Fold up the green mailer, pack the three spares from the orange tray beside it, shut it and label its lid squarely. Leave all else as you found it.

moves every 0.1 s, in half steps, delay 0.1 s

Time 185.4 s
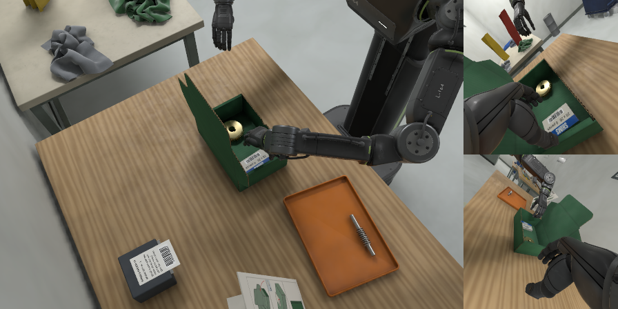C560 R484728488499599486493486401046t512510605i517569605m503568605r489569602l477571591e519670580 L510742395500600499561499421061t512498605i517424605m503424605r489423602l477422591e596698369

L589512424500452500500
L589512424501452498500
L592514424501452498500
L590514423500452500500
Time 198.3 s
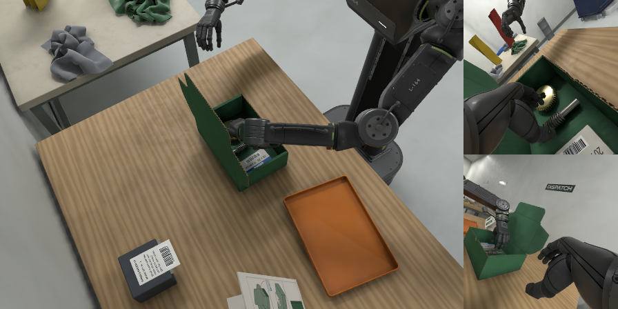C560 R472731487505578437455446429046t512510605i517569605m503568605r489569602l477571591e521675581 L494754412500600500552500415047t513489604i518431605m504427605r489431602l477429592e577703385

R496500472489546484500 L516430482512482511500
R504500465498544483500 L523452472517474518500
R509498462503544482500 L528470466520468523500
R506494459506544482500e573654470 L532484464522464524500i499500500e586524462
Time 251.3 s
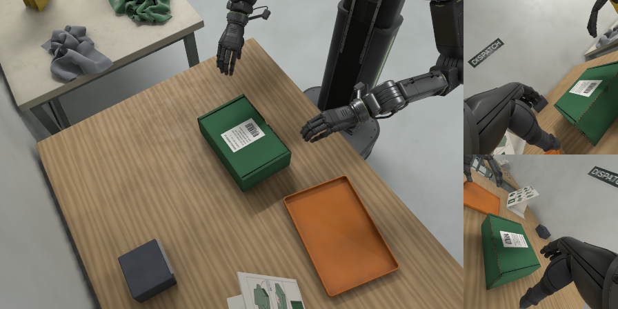C560 R489723459491597476470474408080t512493604i518585605m504585606r490586602l477585587e472678562 L544726397449585485581553524070t513502604i518419605m503420606r490419602l477421590e648717443

hold
hold
hold
hold
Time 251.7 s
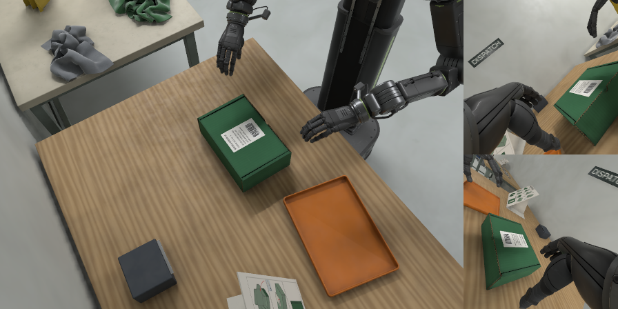C560 R489723459491597476470474408080t512493604i518585605m504585606r490586602l477585587e472678562 L544726396449585485581553524070t513502604i518419605m503420606r490419602l477421590e648717443

done
